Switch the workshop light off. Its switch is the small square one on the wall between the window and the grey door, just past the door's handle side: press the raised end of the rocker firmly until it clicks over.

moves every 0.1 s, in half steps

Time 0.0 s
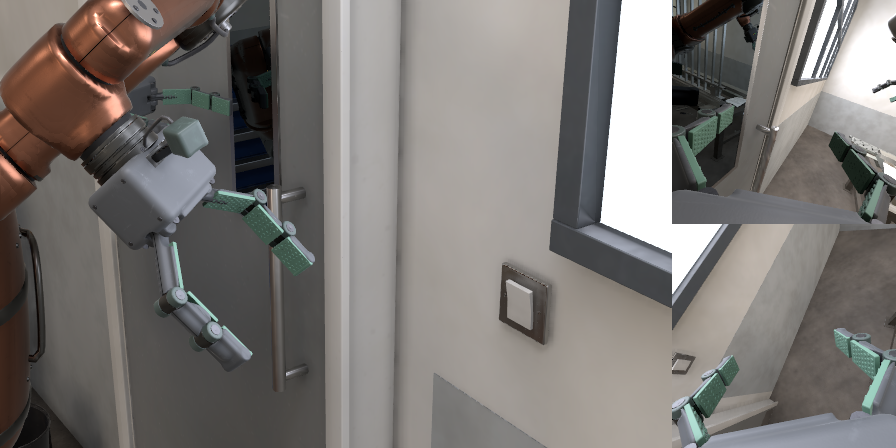C523 R486616468567573487467513406138e459564561 L448629646584507447447498416138e335683709

R500500500500500500460
R504506511500496500460
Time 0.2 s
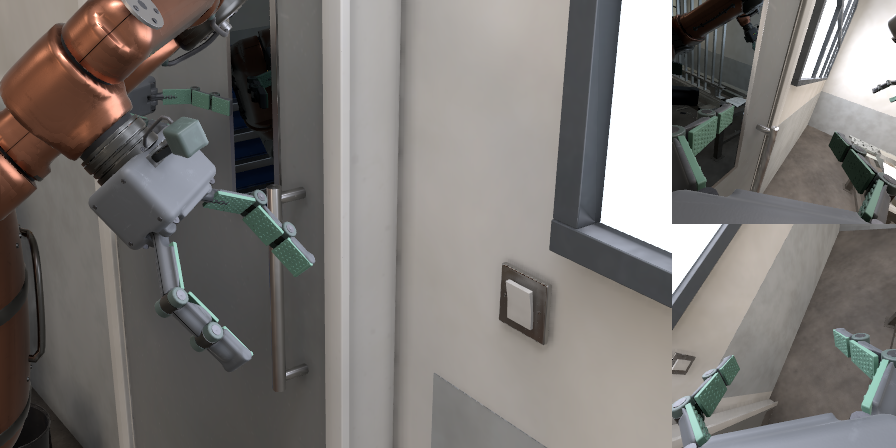C523 R486616468567573487467513406134e459564561 L448629646584507447447498416138e335684709

R510516529498492500460
R523530558498484500460
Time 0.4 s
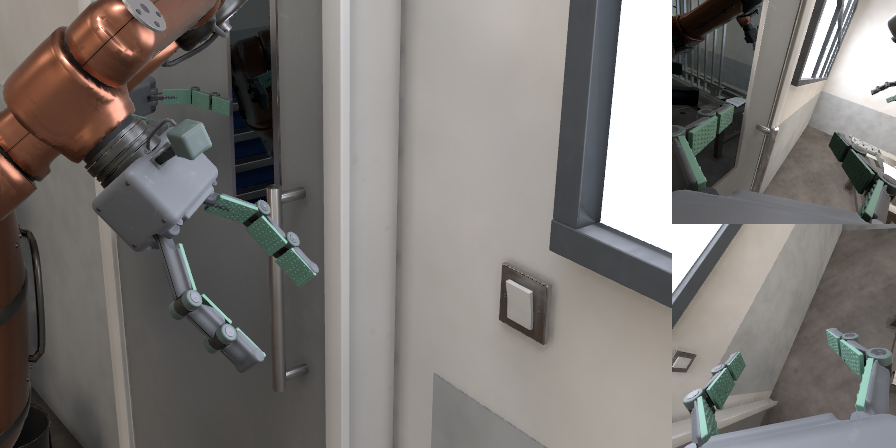C523 R487617470567573488470513406118e459565562 L448629646584507447447498416138e335684709

R536544585496476497460
R543554607496470497460
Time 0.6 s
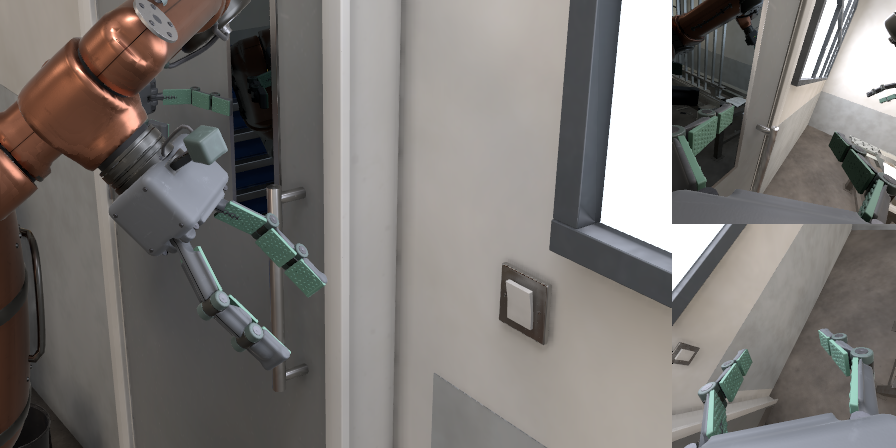C523 R489621477568572492476512404100e459566566 L448629646584507447447498415138e335684709

R548560616496468497460
R549562618496466497460
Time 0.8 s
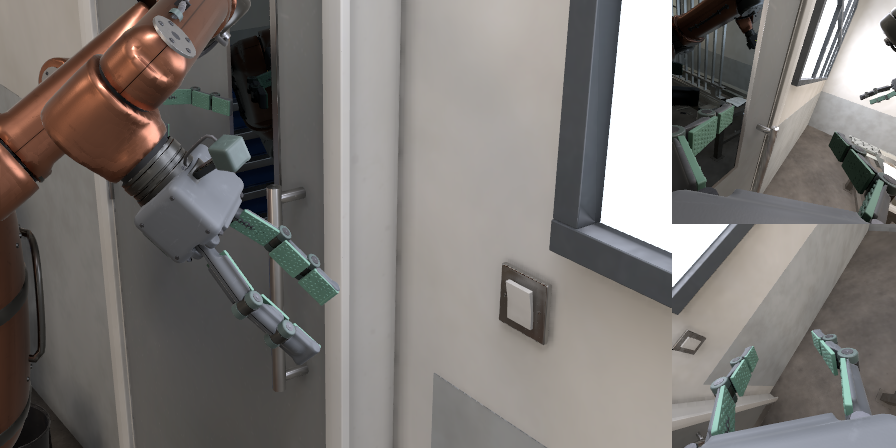C523 R493625486570572497484511402082e458569572 L448629646584507447447498415138e335683709

R551562619496466497460
R553560619496466497460
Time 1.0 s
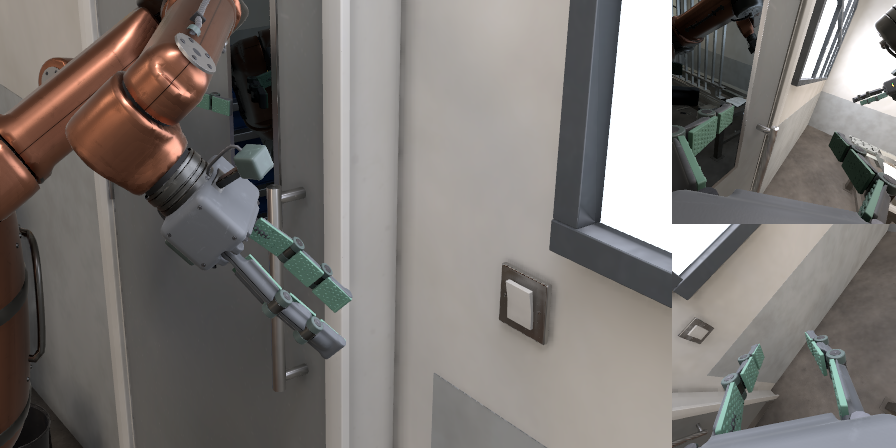C523 R497630495570571503494510401064e457572578 L448629646584507447447498415138e335683709

R556560618496466499460
R556558618496466499460
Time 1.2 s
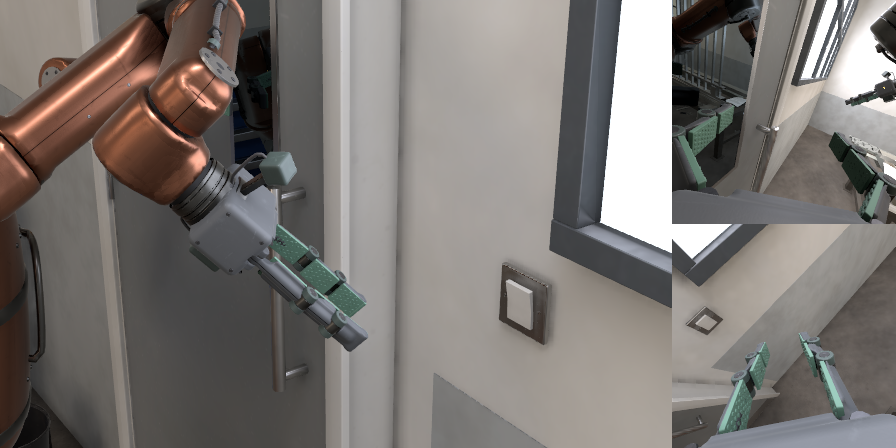C523 R502635505570571508503509400046e455576584 L448629646584507447447498415138e335683709

R558560618496466499460
R558558616496466497460
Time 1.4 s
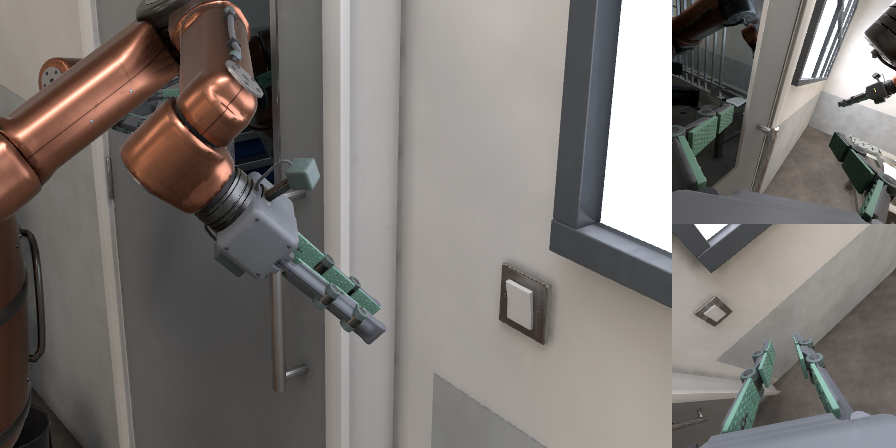C523 R506640514569571514512508401028e454580589 L448629646584507447447498415138e335683709

R560558616496466497467
R562556615496466497500
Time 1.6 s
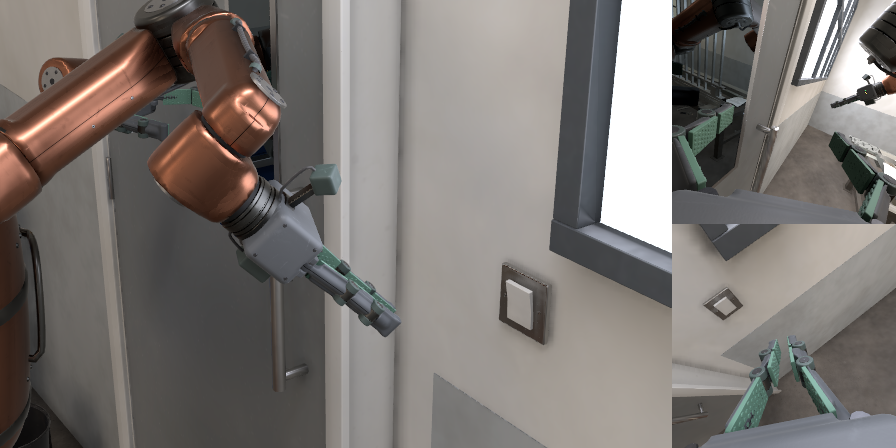C523 R511644523568571519521506402010e452584594 L448629646584507447447498415138e335683709

R567554614496466497500
R571552612496466497500
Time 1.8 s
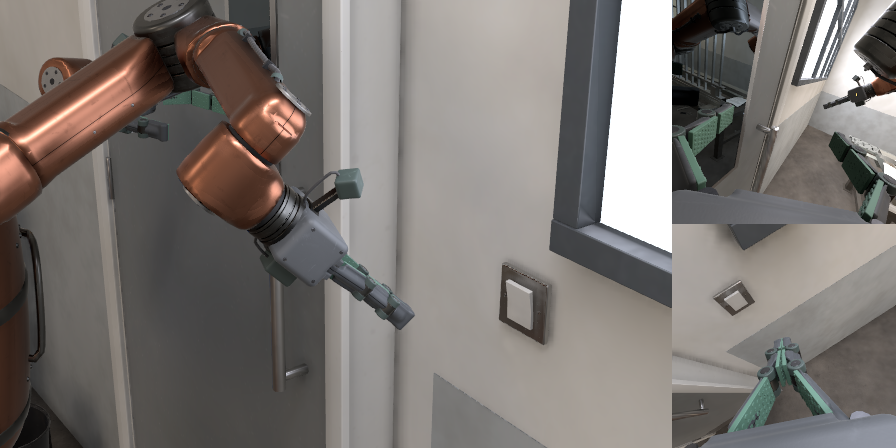C523 R517649532567571524530505405000e450588598 L448629646584507447447498415138e335683709

R573552611496466497500
R578548610496466497500
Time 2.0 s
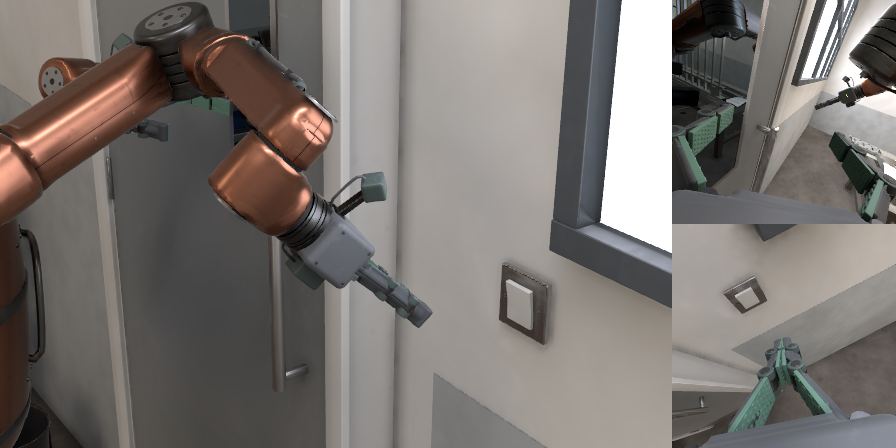C523 R522653541565570530538504408000e450592601 L448629646584507447447498415138e335683709

R580546608495466497500
R580538596496470497500
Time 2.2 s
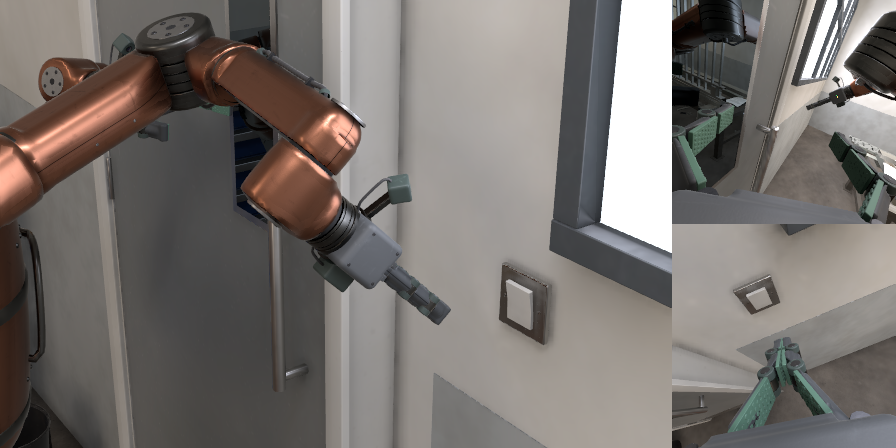C523 R529656549562571535547502412000e449595603 L448629646584507447447498415138e335683709

R573530582496474497500
R561522561498480498500
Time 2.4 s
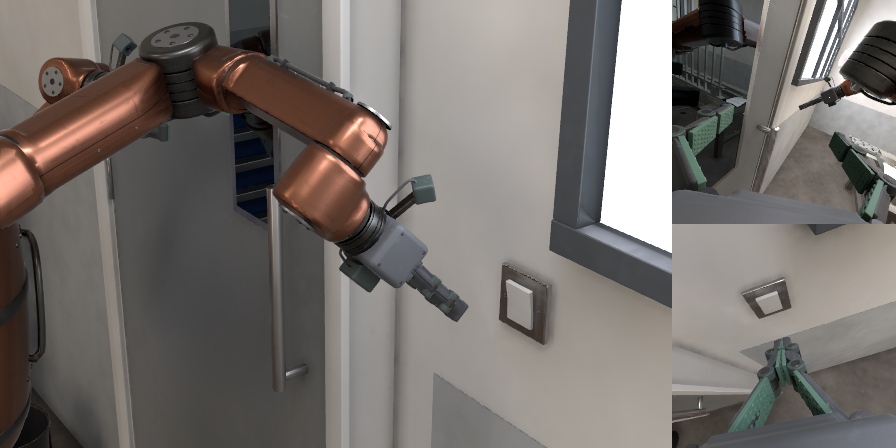C523 R535659556559571538553501415000e450598604 L448629646584507447447498415138e335683709

R547512542498484498500
R530508524
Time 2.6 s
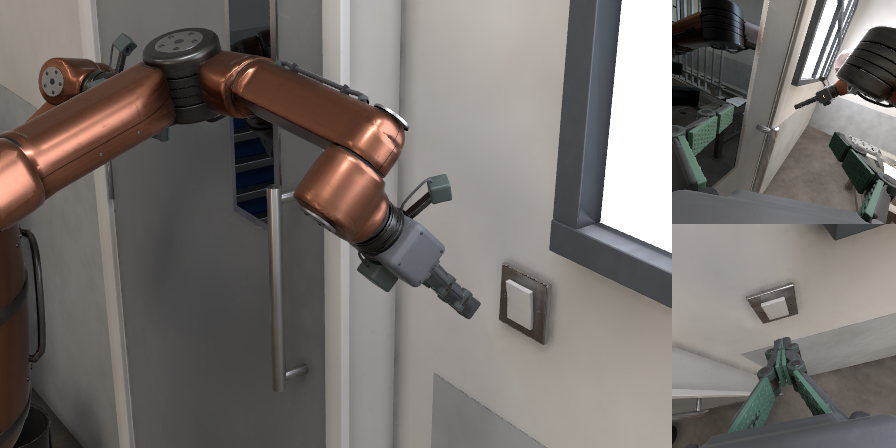C523 R538660559558571540557501418000e450600603 L448629646584507447447498415138e335683709

hold
R505500505500498498500
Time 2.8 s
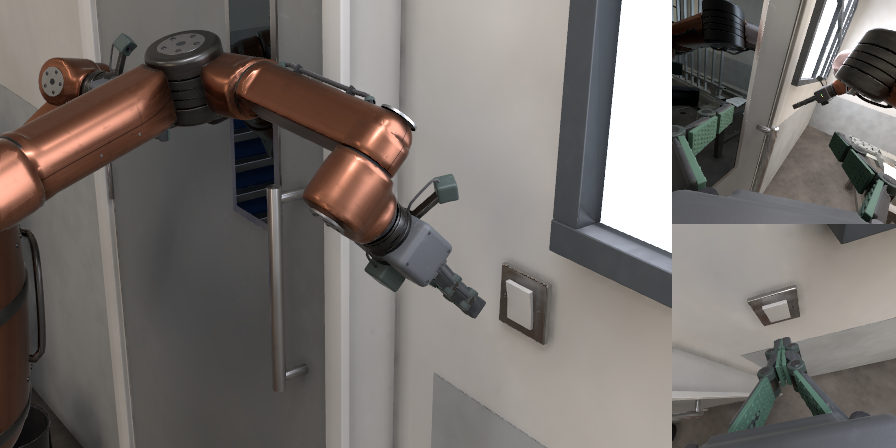C523 R540661560558571541558500418000e451601603 L448629646584507447447498415138e335683709

hold
hold
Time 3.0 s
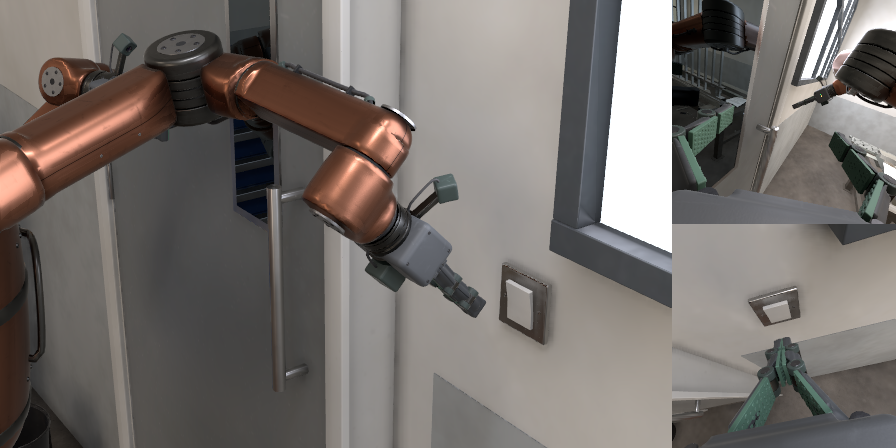C523 R540660561558570541558500418000e451601603 L448629646584507447447498416138e335684709

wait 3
R500498498
hold
hold
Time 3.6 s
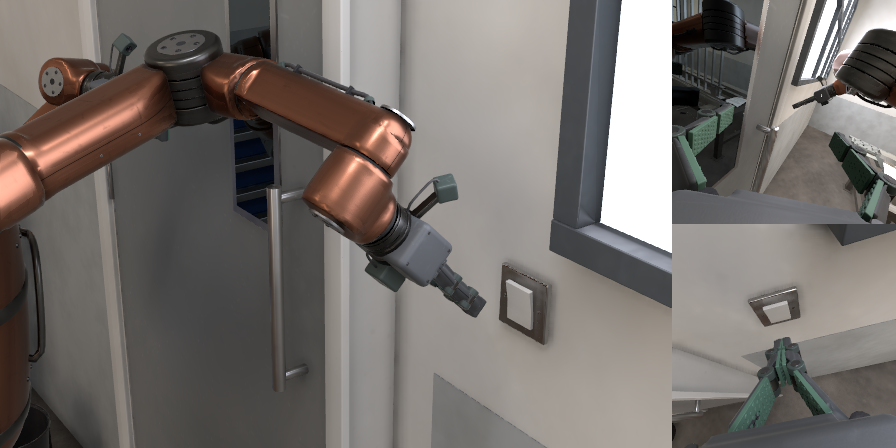C523 R540660560558570541558500418000e451601603 L448629646584507447447498416138e335684709

hold
R502500500
R518506514
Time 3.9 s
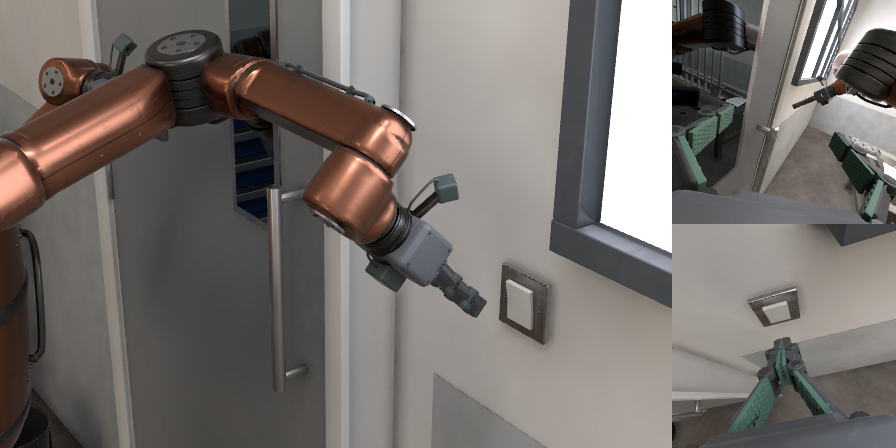C523 R540660560558570541558500418000e451601603 L448629646584507447447498416138e335684709

R535514528
R551518539500502500500
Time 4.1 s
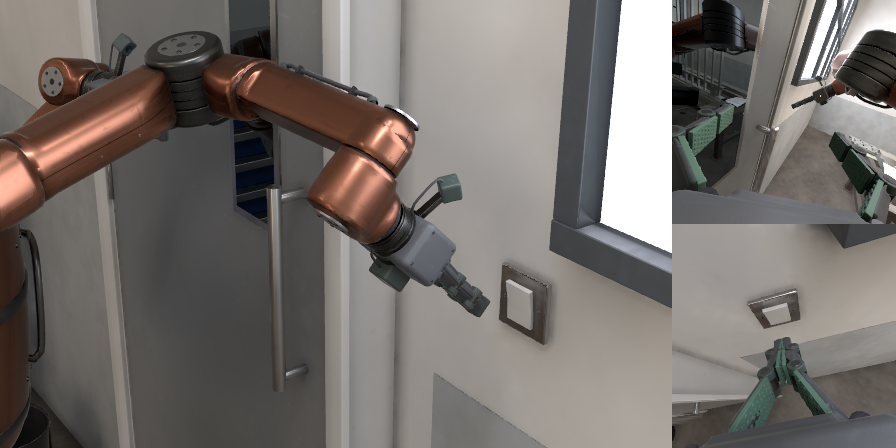C523 R542661562558570541558500418000e451602603 L448629646584507447447498416138e335684709

R557518542
R553510539
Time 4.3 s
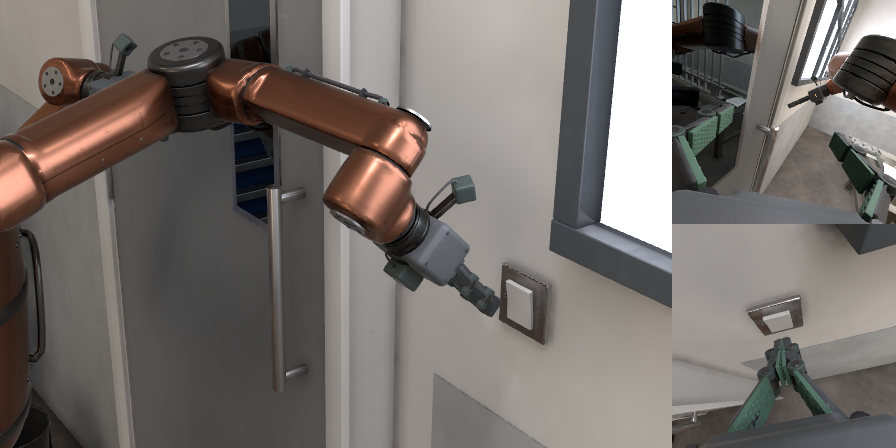C523 R546663565558570541558500418000e452603603 L448629646584507447447498415138e335684709

R544504534e505504497
R538500526
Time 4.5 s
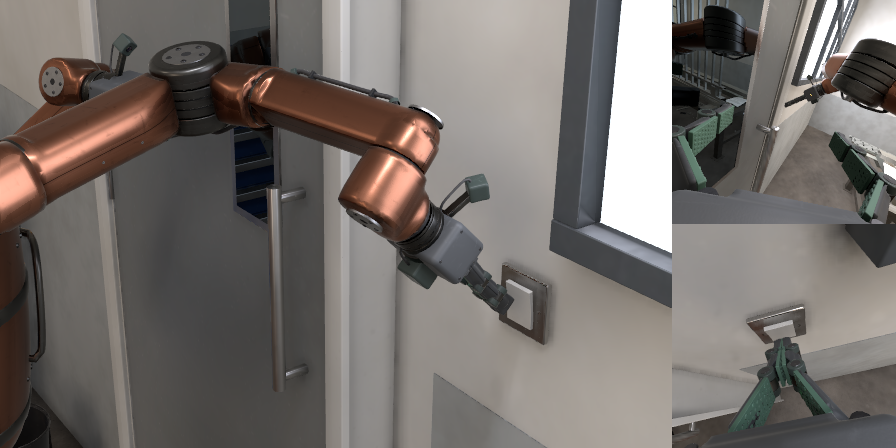C523 R550663568558570541557500418000e452604603 L448629646584507447447498415138e335683709

R532500521
R527498518
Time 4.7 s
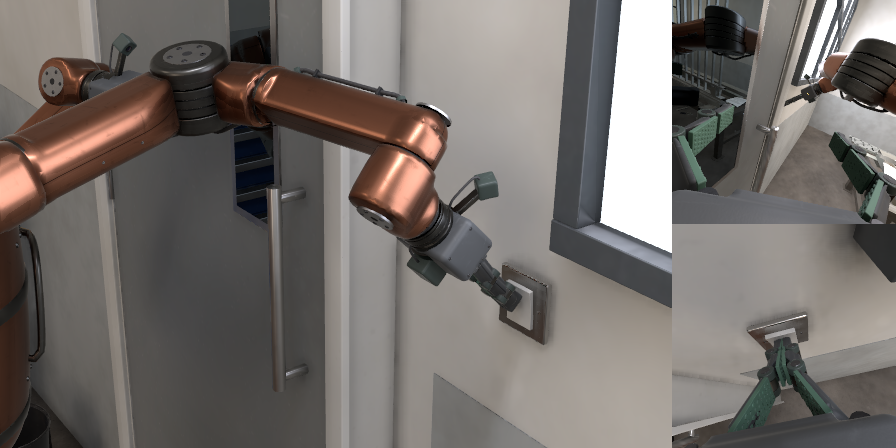C523 R553663570558570541557500418000e452604603 L448629646584507447447498416138e335683709

R522500515
R505500503
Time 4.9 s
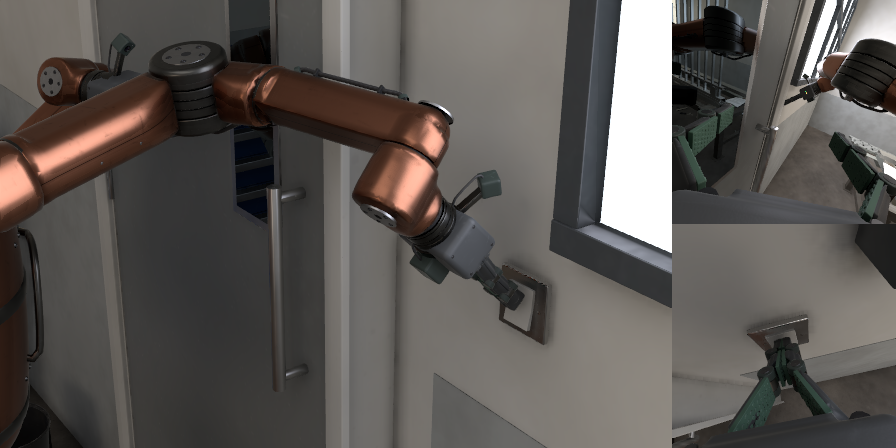C523 R553663570558571541557500418000e453604602 L448629646584507446446499416138e335683709

R488498489500500498540
R455494468500500498540
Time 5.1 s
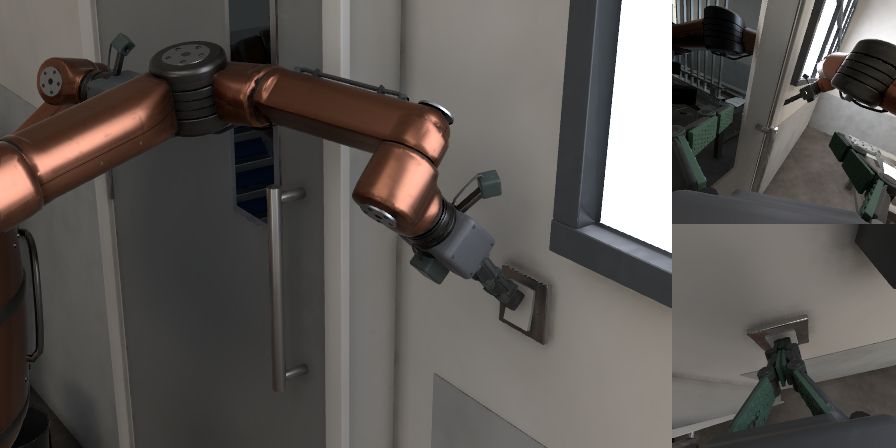C523 R553663570558571541557500418000e453604603 L448629646584507447447498416138e335683709

R421488445500500498540 L500500500
R394478427500500500540
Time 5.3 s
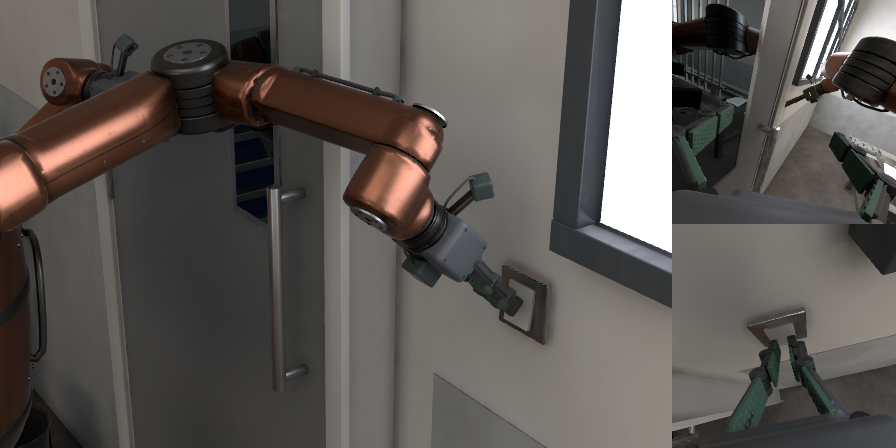C523 R549663567558570541557500418019e452603603 L449629647584507447447498415138e335683709

R389470424500500500540 L495498497
R400470431500500500540
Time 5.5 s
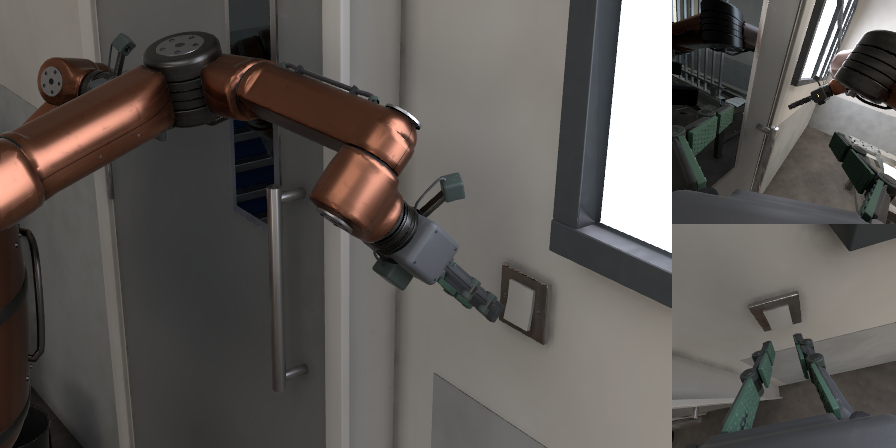C523 R540660561559570541557500418037e451601604 L448629646584507447447498416138e335683709

R416472442500500502540
R435474456500500502540
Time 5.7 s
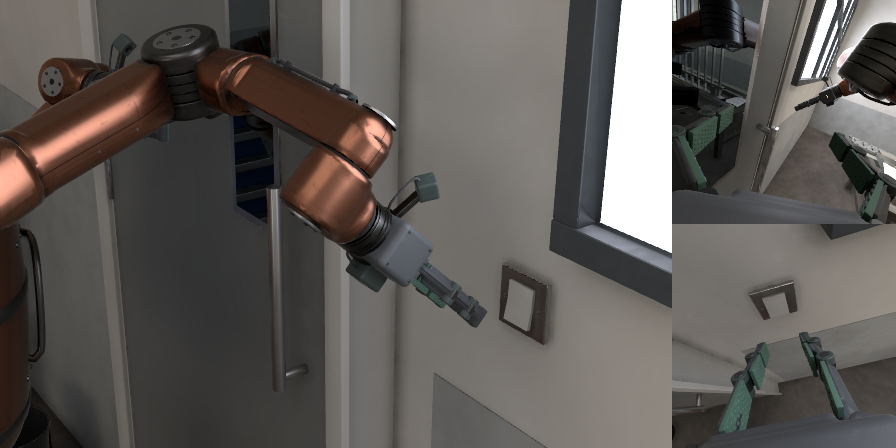C523 R533658556559570540557499418055e450599603 L448629646584507447447498416138e335684709

R451478468500498502540
R469484481502498500540
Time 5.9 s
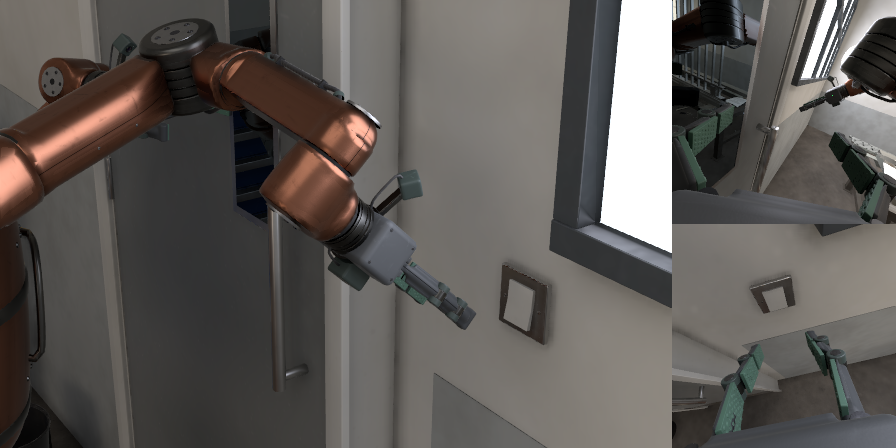C523 R529656553559570540557500418073e450597603 L448629646584507446446498416138e335684709

R486492491502498500540
R495498497500500500540
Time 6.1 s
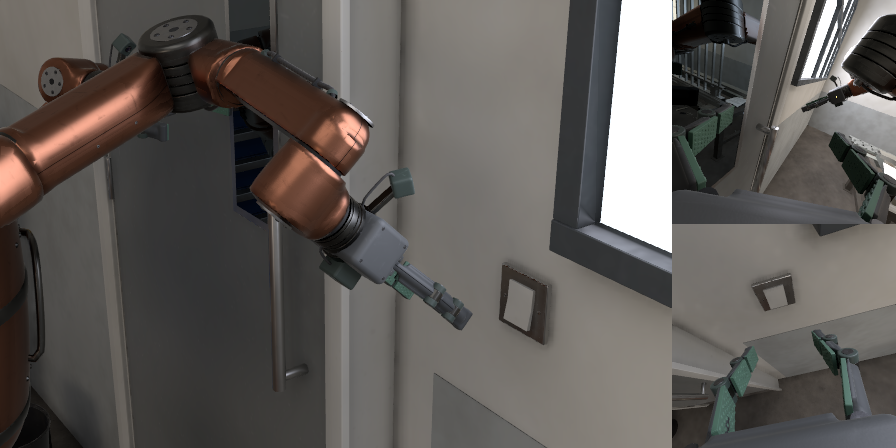C523 R527655552559570541557500418091e450596602 L448629646584507447446498416138e335684709

R498500498500500500540
R498500498500500500538
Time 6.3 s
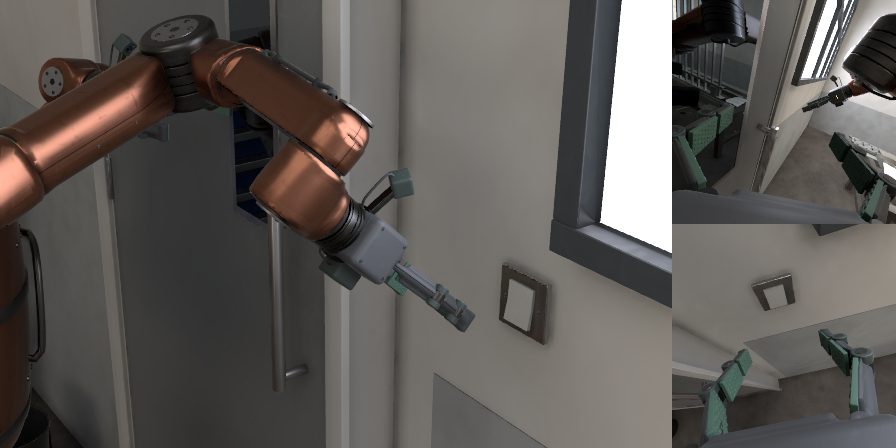C523 R527655552559570541557500418109e450596602 L448629646584507447447498416138e335684709

hold
hold
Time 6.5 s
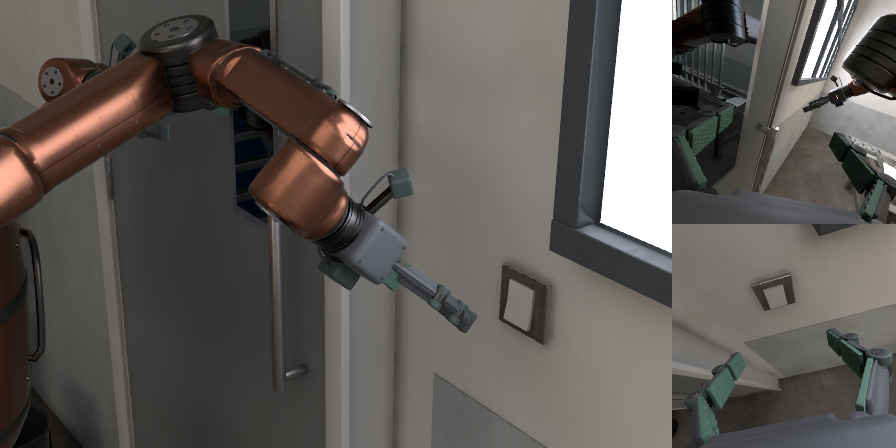C523 R527655552559570541557500418127e450596602 L448629646584507447447498416138e335684709

R500500500
hold
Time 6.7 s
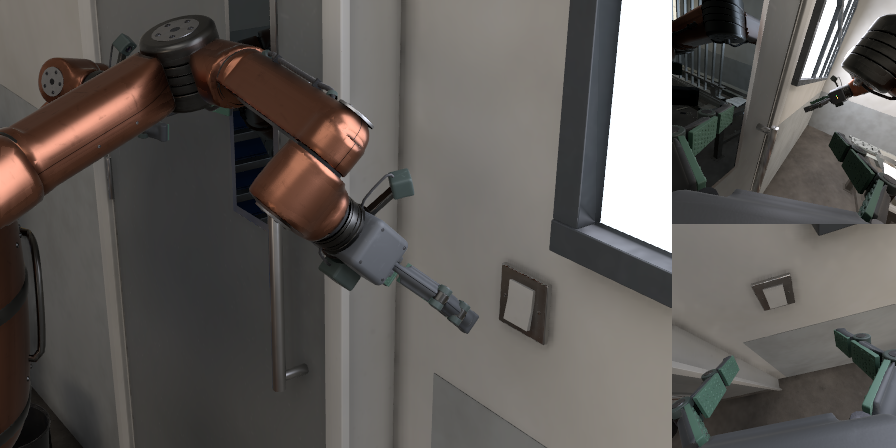C523 R527655552559570541557500418138e451596602 L448629646584507447447498416138e335684709

hold
hold
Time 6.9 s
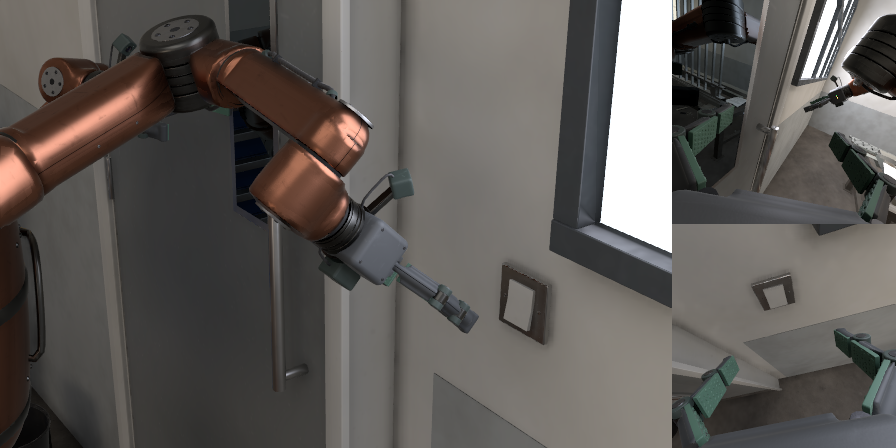C523 R527655552558570541557500418138e451596602 L448629646584507447447498416138e335684709

hold
hold
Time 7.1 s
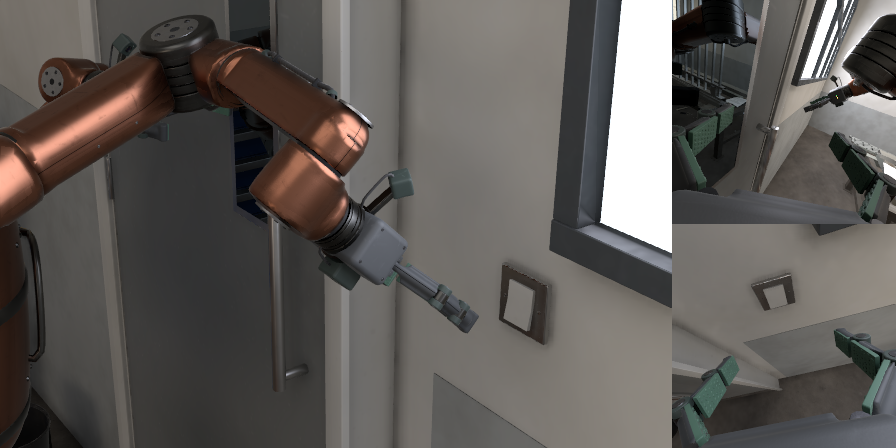C523 R527655552559570541557500418138e450596602 L448629646584507447447498416138e335684709

hold
hold
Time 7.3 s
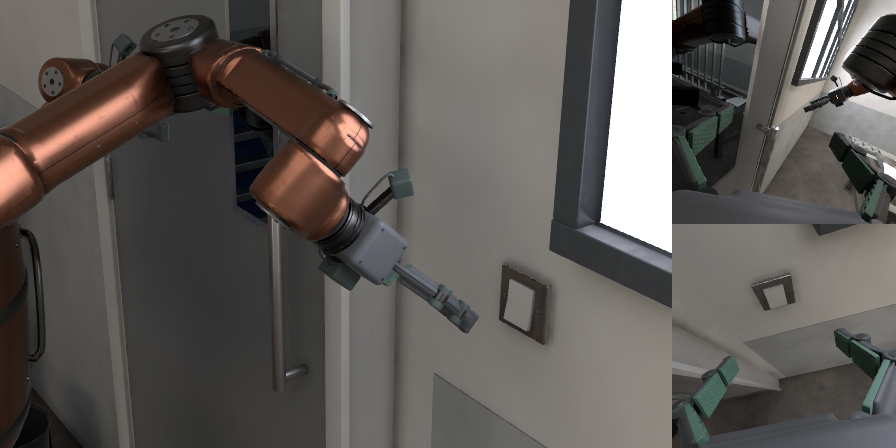C523 R527655552559570541557500418138e450596602 L448629646584507447447498416138e335684709

hold
hold
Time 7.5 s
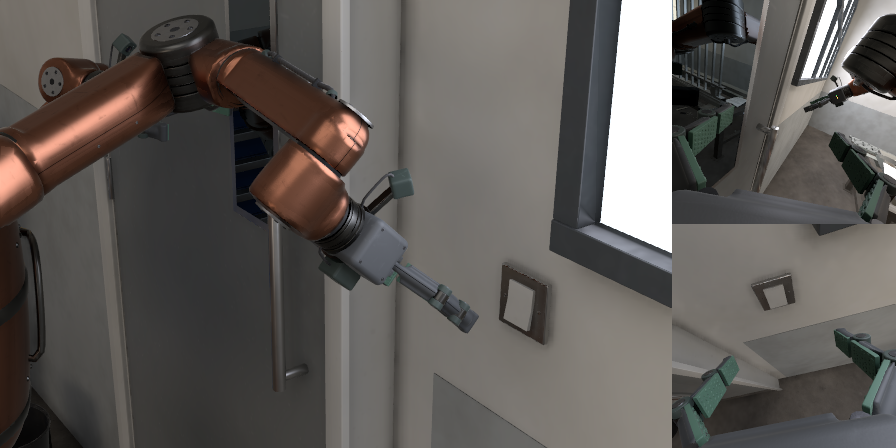C523 R527655552559570541557500418138e450596602 L448629646584507447447498416138e335684709

done
